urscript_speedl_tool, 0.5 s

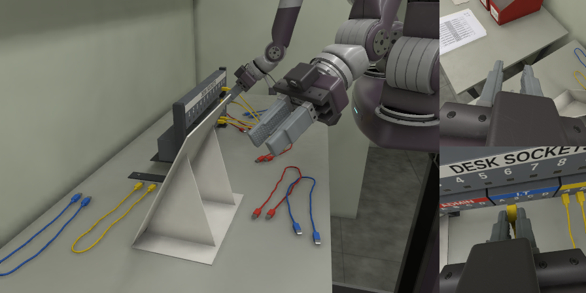R 25 350 1168, -67 73 15, 23 0 97, 14. L 65 199 460, -70 53 -48, -56 1 83, 29. Base. Camera 563, 0 41 91, 100 1 0

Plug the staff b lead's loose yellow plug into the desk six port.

speedl(in_tool([0.002, 0.003, 0.018, -0.03, 0.00, 0.02]), a=5) # right
rq_move(254) # right
speedl(in_tool([0.000, 0.001, 0.000, 0.00, 0.00, 0.00]), a=5) # left
rq_move(177) # left
set_base([0.000, 0.000, 0.000])
